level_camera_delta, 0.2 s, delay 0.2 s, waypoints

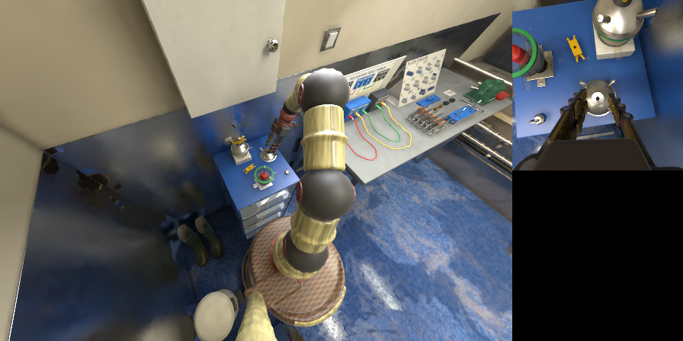R 82 779 639, -32 94 -12, -35 0 94, 44. Camera 855, 0 85 52, 100 0 0

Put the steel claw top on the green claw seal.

R500514500500500500500
